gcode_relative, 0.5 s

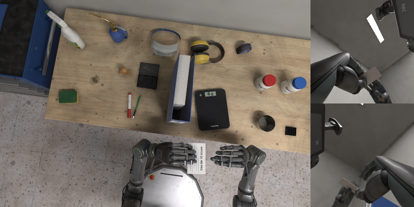R 477 -78 251, -9 100 0, 1 0 100, 35, tips 18 29 148, 25 82 149, 5 82 149, -15 84 145, -33 86 130. L 466 24 253, 7 -100 0, 3 0 -100, 0, tips 18 -47 147, 24 -63 149, 5 -63 148, -15 -65 144, -33 -62 130. Camera 569 209 1170, 12 0 -99, 13 -99 1

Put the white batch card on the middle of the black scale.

T1 G91 G1 X-1.1 Y0.2 Z0.1 A0.0 B0.0 C0.0 S36.8
T1 M100 (thumb) 0.1 -1.3 0.0
T1 M100 (middle) 0.0 1.3 0.0
T2 G91 G1 X0.1 Y0.4 Z-1.7
T2 M100 (thumb) -1.2 -0.2 1.0
